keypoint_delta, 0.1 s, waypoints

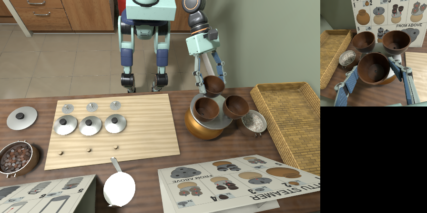R 238 480 406, 36 68 -64, -87 -1 -50, 85. Camera 684, 8 85 53, 100 -9 0

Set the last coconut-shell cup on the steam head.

R499501500492499496511500505
